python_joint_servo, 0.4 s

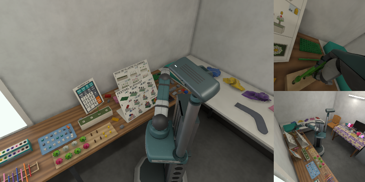R joints 98 65 54 24 0, -28 -760 73, 0 0 -100, -13 -99 0, 9, tips 16 32 125, 24 57 125, 7 56 126. Torso joints 625. Base. Camera 151 690 1192, 6 -75 -66, -100 -6 -3
arm.servo_j([1.706, 1.130, 0.943, 0.427, -0.004])
arm.gripper.move(0.009)
arm.move_thumb(0.016, 0.032, 0.125)
arm.move_index(0.024, 0.057, 0.125)
arm.move_middle(0.007, 0.056, 0.126)
torso.move(0.625)
base.move(0.000, 0.000, 0.000)

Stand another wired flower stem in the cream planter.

arm.servo_j([1.707, 1.131, 0.942, 0.427, -0.005])
arm.gripper.move(0.000)
arm.move_thumb(0.016, 0.037, 0.124)
arm.move_index(0.023, 0.054, 0.126)
arm.move_middle(0.007, 0.052, 0.125)
